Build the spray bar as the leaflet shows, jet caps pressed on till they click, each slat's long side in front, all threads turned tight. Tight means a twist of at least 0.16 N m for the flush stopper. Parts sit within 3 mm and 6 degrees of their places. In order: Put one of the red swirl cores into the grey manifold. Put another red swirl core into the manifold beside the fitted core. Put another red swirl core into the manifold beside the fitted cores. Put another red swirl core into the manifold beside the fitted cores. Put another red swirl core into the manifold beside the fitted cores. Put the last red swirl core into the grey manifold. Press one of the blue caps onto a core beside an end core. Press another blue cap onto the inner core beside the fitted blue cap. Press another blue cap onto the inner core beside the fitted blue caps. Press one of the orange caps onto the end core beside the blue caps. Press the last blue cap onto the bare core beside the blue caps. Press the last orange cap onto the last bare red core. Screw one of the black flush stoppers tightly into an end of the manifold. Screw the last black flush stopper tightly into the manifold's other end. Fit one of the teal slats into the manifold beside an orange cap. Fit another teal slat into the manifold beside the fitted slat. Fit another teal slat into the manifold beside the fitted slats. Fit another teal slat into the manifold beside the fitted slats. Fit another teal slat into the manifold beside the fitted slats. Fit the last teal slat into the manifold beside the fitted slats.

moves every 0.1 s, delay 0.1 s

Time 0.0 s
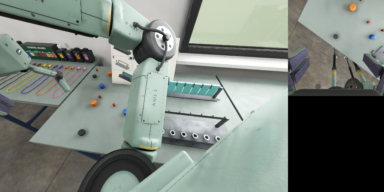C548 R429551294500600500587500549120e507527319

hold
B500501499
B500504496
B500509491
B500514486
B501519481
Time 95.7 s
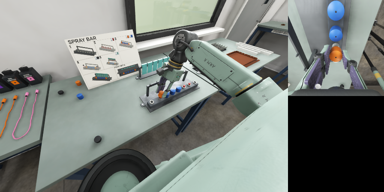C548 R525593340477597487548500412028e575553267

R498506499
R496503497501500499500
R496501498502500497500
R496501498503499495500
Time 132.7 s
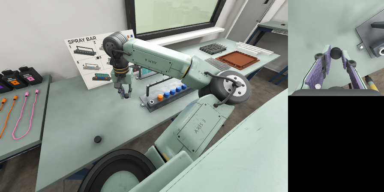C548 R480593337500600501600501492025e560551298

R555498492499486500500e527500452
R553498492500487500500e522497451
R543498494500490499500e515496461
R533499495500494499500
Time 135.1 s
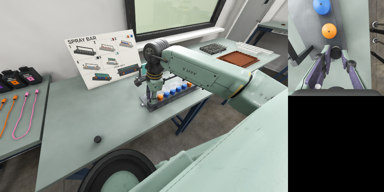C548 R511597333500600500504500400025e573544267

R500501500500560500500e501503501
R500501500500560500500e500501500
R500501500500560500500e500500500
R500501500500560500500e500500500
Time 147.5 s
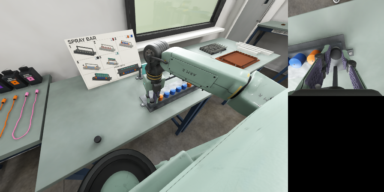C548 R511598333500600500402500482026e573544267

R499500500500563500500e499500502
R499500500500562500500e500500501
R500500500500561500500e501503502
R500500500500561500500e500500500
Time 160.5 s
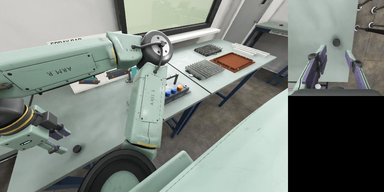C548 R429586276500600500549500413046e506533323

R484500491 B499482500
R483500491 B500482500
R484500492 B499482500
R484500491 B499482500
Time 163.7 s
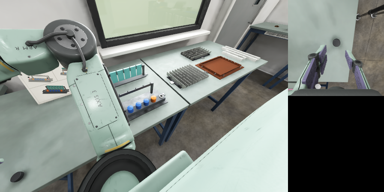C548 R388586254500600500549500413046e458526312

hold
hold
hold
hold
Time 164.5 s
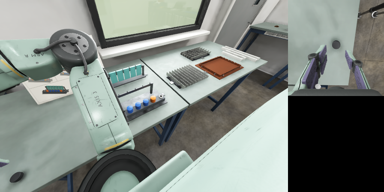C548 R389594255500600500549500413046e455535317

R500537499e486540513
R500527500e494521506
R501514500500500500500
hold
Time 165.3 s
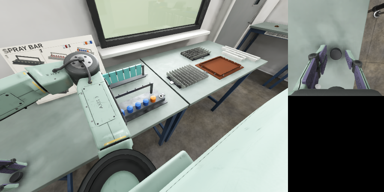C548 R389606255500600500549500413042e451547321

hold
hold
hold
hold
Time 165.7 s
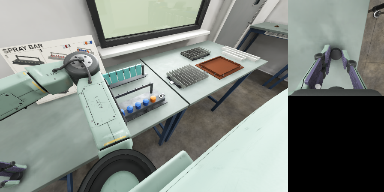C548 R389606255500600500549500413026e451547321

hold
hold
hold
R500486500500499500500
R503472502500498500500
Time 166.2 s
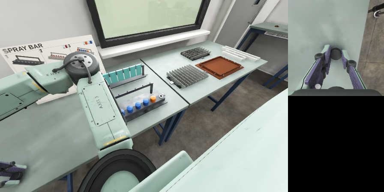C548 R389606255500600500549500413026e451546321

R513462508500495500500
R524461515500492500500
R534469523500491500500
R542479528500490499500
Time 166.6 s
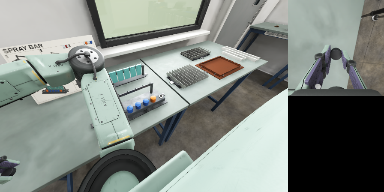C548 R394593258499600500555500416026e457542322

R546490530500490498500
R547495531500490499500
R548499532500490499500
R548500532500490499500e560513510
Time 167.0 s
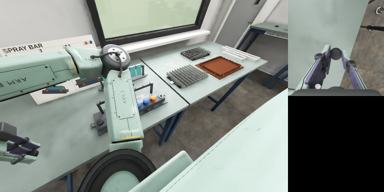C548 R414586271499600500567501426026e483548331

R548501531500490499500e568502501
R548501530501490499500e571500495
R548501531501490499500e574499487
R548501532500490499500e577497478
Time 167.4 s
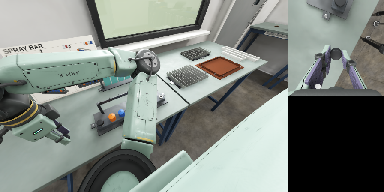C548 R434587283499600500577501437026e512550329

R547500531500490499500e574497471
R548500532500490499500e570502467
R549500531500490499500e566503461
R548500531500490499500e562500455
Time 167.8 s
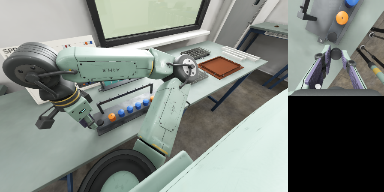C548 R451586295499600500584501447026e535550320

R548500531500490499500e556496449
R547500531501490499500e547494448
R548501532501490499500e540492446
R548500532501490500500e532497451
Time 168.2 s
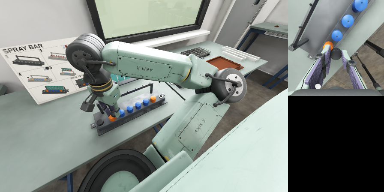C548 R471587307500600499591500459026e558549300

R547500532500490500500e525499457
R547500531500490499500e518496462
R547500531501490499500e514499468
R547500531501490499500e511500473
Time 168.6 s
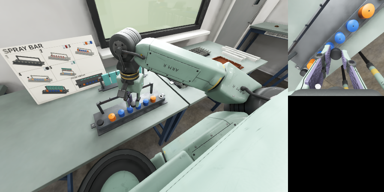C548 R491587320499600499596500472026e569549281

R547500532501490499500e508500479
R547500532501490499500e505495481
R546502531500490500500e503495486
R544505530500491500500e503503493
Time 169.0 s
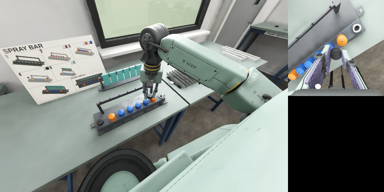C548 R511587332500600500599500487026e573548271

R534511524501493499500
R520516515501495499500
R509512507
hold
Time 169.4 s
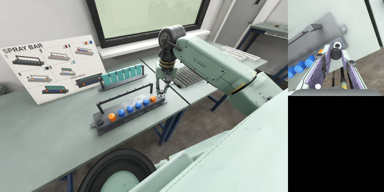C548 R525590342500600500600500497026e574551269

hold
hold
hold
R499505501
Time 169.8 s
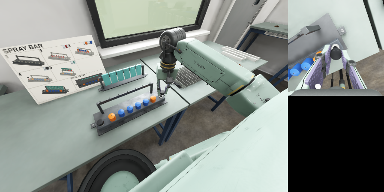C548 R526592342500600500600500498026e575552269

R498510501
R498511501
R499508500
R500506500
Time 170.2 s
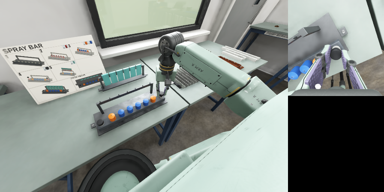C548 R525595342500600500600500498026e575554270

R501504500500504500500
R499502500500523500500
R500500500500545500500
R500500500500557500500e495477491
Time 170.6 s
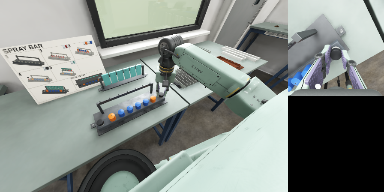C548 R525596342500600500594500466026e575551269

R499500500500560500500
R499500500501561500500e497487495
R499500500500560500500e498493497
R499500500500559500500e500500500
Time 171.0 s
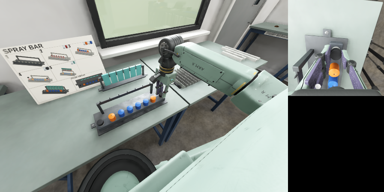C548 R525597342500600500546500411026e573546267

R499500500500559500500e499498499
R499500500500561500500e501501500
R499500500500561500500e500498499
R499500500500559500500e501503501
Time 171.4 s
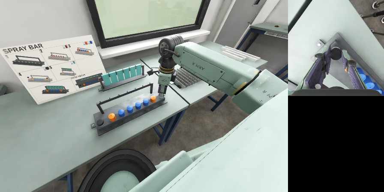C548 R525597342500600500463500407026e573545266

R499500500500559500500e499498499
R499500500500560500500e500502501
R499500500500560500500e500501501
R499500500500560500500e501503502
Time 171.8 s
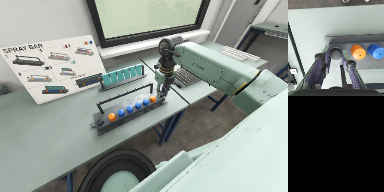C548 R525596342500600500403500475026e573545266

R499500500500561500500e499497500
R499500501500560500500e500499500
R499500501500561500500e500503503
R499500501500561500500e500501501
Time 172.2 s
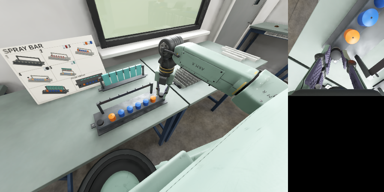C548 R525597342500600500412500547026e573545266

R499500501500561500500e500500501
R499500501500559500500e499498500
R499500501500560500500e500500501
R500500501500559500500e499498500
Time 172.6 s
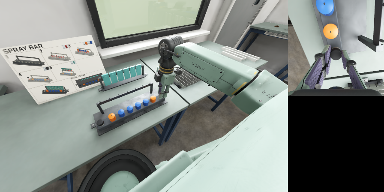C548 R525597342500600500479500598026e573545266

R500500501500556500500e501505503
R500500500500537500500e502508504
R499500500500515500500
hold
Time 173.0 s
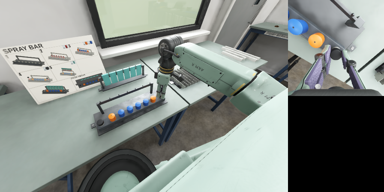C548 R525597342500600500542500591025e573547267

hold
R499500500500499500511
hold
hold
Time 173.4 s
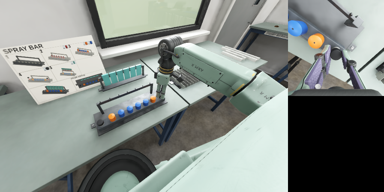C548 R525597342500600500542500591028e573547267

hold
R501500500500496500500
R501500500500476500500
R500500500500454500500
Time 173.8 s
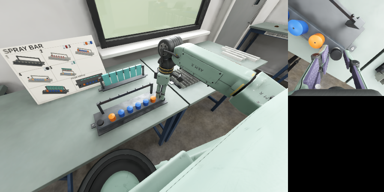C548 R525597342500600500537500593037e574547267

R500500500500442500500
R500500500500438500500e502511504
R500500500500437500500
R500500500500439500500e499498500
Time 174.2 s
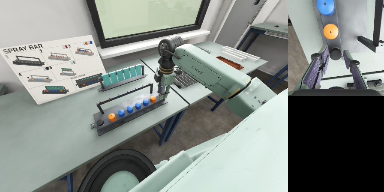C548 R525597342500600500448500586037e575554269

R500501500500438500500
R500500499500439499500e499494498
R500501499500437500500e500500500
R500499500500438500500e499494498
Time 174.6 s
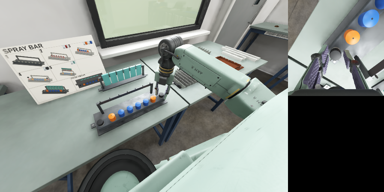C548 R525597342500600500403500526037e575554269

R500500500500439500500e500503502
R501500500500438500500e500500500
R500501500500438500500e501503500
R501500500500439500500e500499499
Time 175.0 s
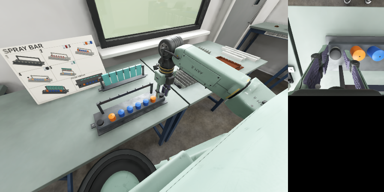C548 R525597342500600500418500442037e575553269

R500500500500438500500e500501501
R500500500500438500500e499498500
R500500501500438500500e500501501
R500500500500438500500e499498500
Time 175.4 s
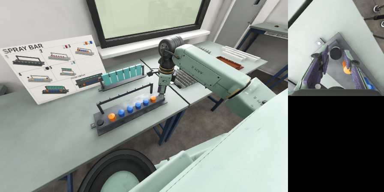C548 R525597342500600500491500400037e575553269

R500500500500438500500e500499500
R500500500500439500500e500498499
R500500501500439500500e500500501
R500500501500444500478
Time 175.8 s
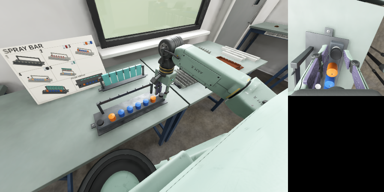C548 R525597342500600500572500430037e575553269

R500500500500463500500
R500500500500484500500
hold
hold
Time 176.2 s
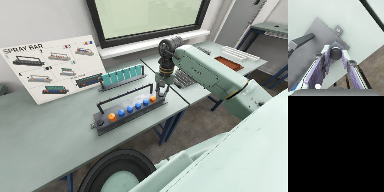C548 R525597342500600500595500468026e576556270

hold
hold
hold
R499500500500505500500
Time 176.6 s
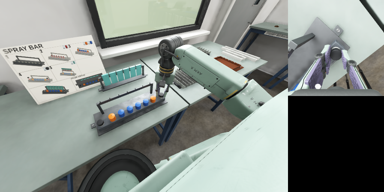C548 R525597342500600500595500468026e575556270

R499500500500525500500
R499500500500547500500e496481493
R499500500500559500500
R499500500500562500500
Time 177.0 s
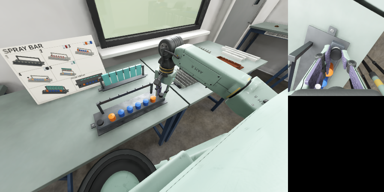C548 R525597342500600500573500431026e575552269

R499500500500563500500e495481494
R499500500500562500500e498490496
R499500500500561500500e499496499
R499500500500561500500e499498500
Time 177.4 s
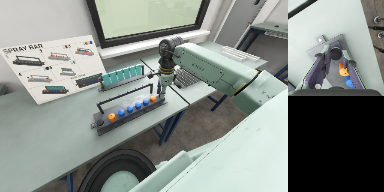C548 R525597342500600500483500402026e573545266

R499500500500562500500e501502500
R499500500500562500500e499499501
R499500500500562500500e500501501
R499500500500562500500e499497500
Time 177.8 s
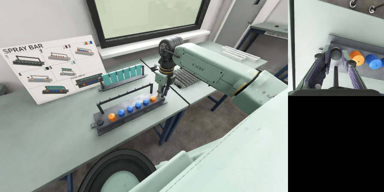C548 R525597342500600500419500441026e573545266

R499500500500561500500e501502501
R499500501500562500500e500501501
R499500501500562500500e500503502
R499500501500562500500e499498500
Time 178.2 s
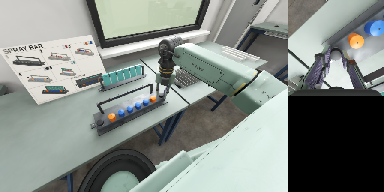C548 R525597342500600500403500524026e573545266

R499500501500562500500e500499500
R499500501500562500500e501502501
R499500501500561500500e500501501
R499500501500562500500e500500501
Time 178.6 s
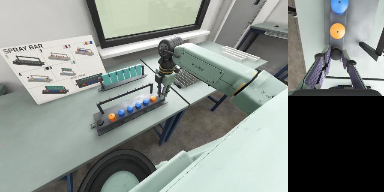C548 R525597342500600500466500594026e573545266

R500500501500562500500e499497500
R500500501500557500500e501504502
R500500500500537500500e502508503
R499500500500515500500
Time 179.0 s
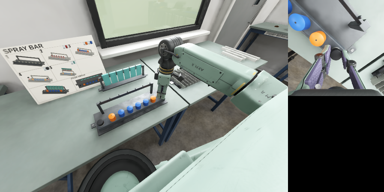C548 R525597342500600500540500592026e573546267

hold
R499500500500500500500
R500500500500500500511
hold
R500499500
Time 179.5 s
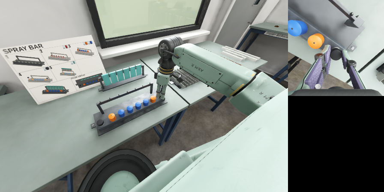C548 R525598342500600500542500591027e573547267

hold
R500500500500496500500
R500500500500476500500
R500500500500453500500
